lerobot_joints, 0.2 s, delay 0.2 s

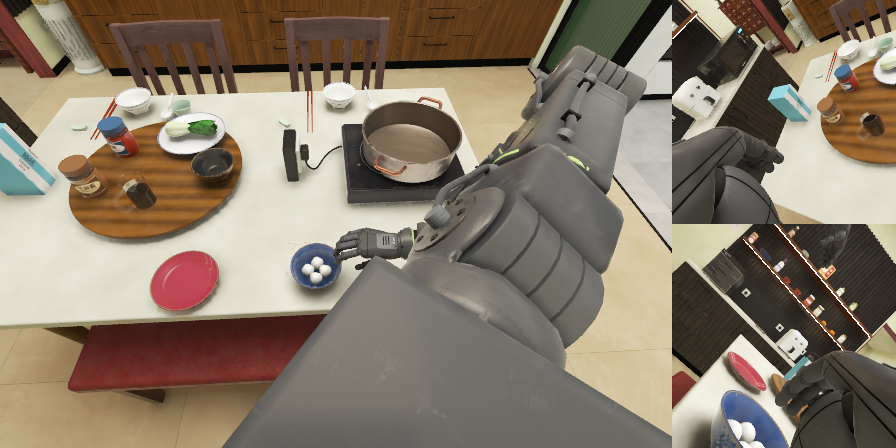R joints 26 92 -105 111 63 53 -15, 274 -341 98, 50 30 -81, 65 48 58, 41, tips 13 12 105, 18 66 106, 3 66 105, -10 67 102, -24 69 92. L joints 124 14 -111 88 -92 69 -105, 570 -11 445, 0 0 -100, -100 0 0, 81, tips 13 10 103, 18 -89 104, 3 -90 105, -11 -90 102, -24 -88 86. Torso joints 777. Camera 97 -61 688, 36 -47 -81, -80 -60 0
{"right_j1.pos": 26.0, "right_j2.pos": 91.6, "right_j3.pos": -104.7, "right_j4.pos": 110.6, "right_j5.pos": 63.1, "right_j6.pos": 53.3, "right_j7.pos": -14.9, "right_grip.pos": 51, "right_thumb_x.pos": 12.7, "right_thumb_y.pos": 12.5, "right_thumb_z.pos": 104.5, "right_index_x.pos": 17.6, "right_index_y.pos": 65.7, "right_index_z.pos": 105.6, "right_middle_x.pos": 3.4, "right_middle_y.pos": 66.2, "right_middle_z.pos": 105.4, "right_ring_x.pos": -10.4, "right_ring_y.pos": 66.5, "right_ring_z.pos": 102.3, "right_little_x.pos": -23.6, "right_little_y.pos": 68.7, "right_little_z.pos": 92.0, "left_j1.pos": 124.3, "left_j2.pos": 13.9, "left_j3.pos": -110.7, "left_j4.pos": 87.9, "left_j5.pos": -92.0, "left_j6.pos": 68.6, "left_j7.pos": -105.1, "left_grip.pos": 100, "left_thumb_x.pos": 12.7, "left_thumb_y.pos": 10.3, "left_thumb_z.pos": 103.3, "left_index_x.pos": 17.7, "left_index_y.pos": -89.0, "left_index_z.pos": 104.3, "left_middle_x.pos": 3.3, "left_middle_y.pos": -89.5, "left_middle_z.pos": 105.3, "left_ring_x.pos": -10.5, "left_ring_y.pos": -90.1, "left_ring_z.pos": 102.1, "left_little_x.pos": -23.7, "left_little_y.pos": -87.9, "left_little_z.pos": 85.7, "t1.pos": 776.7}

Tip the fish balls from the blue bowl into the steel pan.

{"right_j1.pos": 25.3, "right_j2.pos": 84.5, "right_j3.pos": -104.7, "right_j4.pos": 104.9, "right_j5.pos": 65.7, "right_j6.pos": 53.9, "right_j7.pos": -16.7, "right_grip.pos": 31, "right_thumb_x.pos": 12.8, "right_thumb_y.pos": 19.5, "right_thumb_z.pos": 104.5, "right_index_x.pos": 17.6, "right_index_y.pos": 55.7, "right_index_z.pos": 105.6, "right_middle_x.pos": 3.4, "right_middle_y.pos": 57.3, "right_middle_z.pos": 105.4, "right_ring_x.pos": -10.4, "right_ring_y.pos": 57.9, "right_ring_z.pos": 102.4, "right_little_x.pos": -22.6, "right_little_y.pos": 61.8, "right_little_z.pos": 92.0, "left_j1.pos": 124.2, "left_j2.pos": 13.8, "left_j3.pos": -110.7, "left_j4.pos": 87.8, "left_j5.pos": -92.0, "left_j6.pos": 68.6, "left_j7.pos": -105.1, "left_grip.pos": 100, "left_thumb_x.pos": 12.7, "left_thumb_y.pos": 10.3, "left_thumb_z.pos": 103.3, "left_index_x.pos": 17.7, "left_index_y.pos": -89.0, "left_index_z.pos": 104.3, "left_middle_x.pos": 3.3, "left_middle_y.pos": -89.5, "left_middle_z.pos": 105.3, "left_ring_x.pos": -10.5, "left_ring_y.pos": -90.1, "left_ring_z.pos": 102.1, "left_little_x.pos": -23.7, "left_little_y.pos": -87.9, "left_little_z.pos": 85.7, "t1.pos": 776.7}
